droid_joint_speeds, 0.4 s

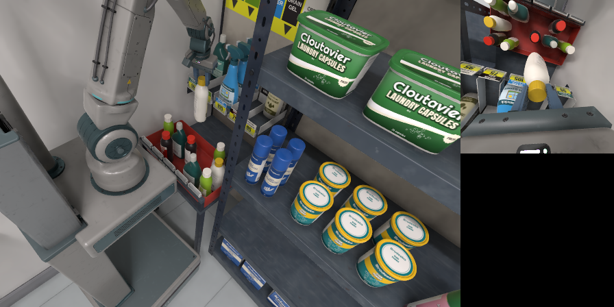R joints 9 17 25 117 -11 36 5, 513 100 452, 19 5 -98, -29 96 0, 35. Torso joints 599. Base. Camera -127 -469 1000, 58 34 -75, 63 -77 14

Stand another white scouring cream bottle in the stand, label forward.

[-0.16, -0.25, -0.42, -0.33, -0.06, 0.66, 1.55, 0.78, 0.000, 0.000, 0.000, 0.000]
